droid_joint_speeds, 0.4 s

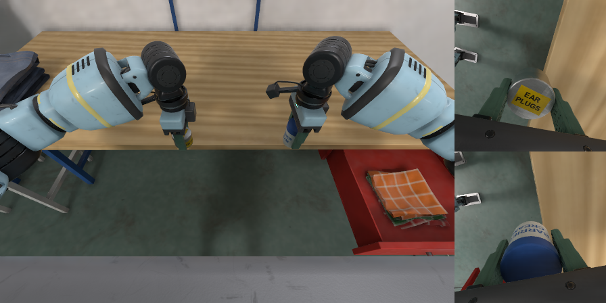R joints 99 36 -68 97 76 -101 -34, 530 -183 877, 0 1 -100, 100 2 0, 58. L joints 102 27 -74 94 76 -99 -27, 528 122 867, -1 0 -100, 100 0 -1, 52. Torso joints 384. Base. Head 0 55. Camera 195 1 1276, 57 0 -82, 0 -100 0

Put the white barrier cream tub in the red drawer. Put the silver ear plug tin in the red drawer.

[0.00, 0.00, 0.00, 0.00, 0.00, 0.00, 0.00, 0.50, 0.00, 0.00, 0.00, 0.00, 0.00, 0.00, 0.00, 0.57, 0.000, -0.033, -0.176, 0.000, 0.00, 0.00]
